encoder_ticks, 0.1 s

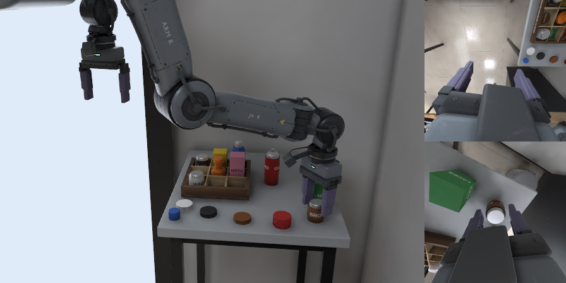R joints 10 6 45 67 16 -79 -16, 350 -564 41, -1 0 -100, -72 -70 0, 59. L joints 111 -8 -130 114 -43 4 -154, 320 -21 288, 0 0 -100, 0 -100 0, 94. Torso joints 653. Base. Camera -601 -572 555, 90 26 -35, 28 -96 0
2164,2120,2563,2812,2230,1152,1871,59,3314,1958,570,3342,1556,2096,292,94,653,0,0,2048

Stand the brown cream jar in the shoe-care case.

2164,2120,2563,2813,2231,1152,1871,39,3314,1958,570,3342,1556,2096,292,94,653,0,0,2048
